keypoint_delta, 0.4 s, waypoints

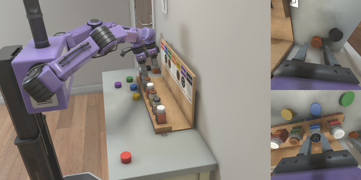R 12 548 1232, 19 98 4, -15 -1 99, 32. L 86 604 1451, 19 98 3, -14 0 99, 54. Base. Camera 660, -3 47 88, 100 7 0

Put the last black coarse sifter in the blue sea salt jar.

R501502500493500530502501467 L501533501499500500500500500 B500500500
